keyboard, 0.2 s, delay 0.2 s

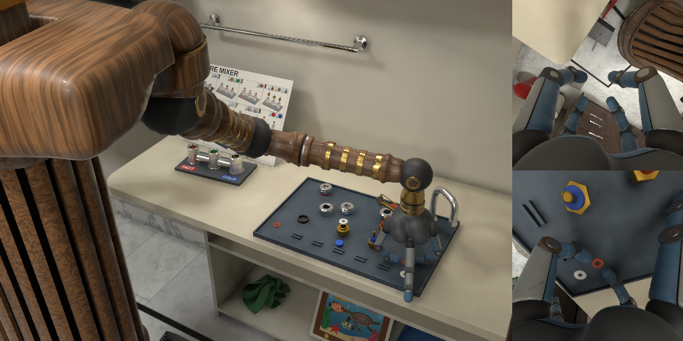R 334 1058 1147, 0 100 0, 98 0 -20, 32, tips 0 -26 163, 143 0 160, 0 26 163, -146 0 157. L -534 791 1471, 0 100 0, 77 0 -63, 60, tips 0 40 179, 39 0 179, 0 -40 179, -40 0 179. Base. Camera 1067, -3 54 84, 100 6 0

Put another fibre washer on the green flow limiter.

R> d1 f1 x12 thumb 0 8 0 index -1 0 1 middle 0 -8 0 L> x1
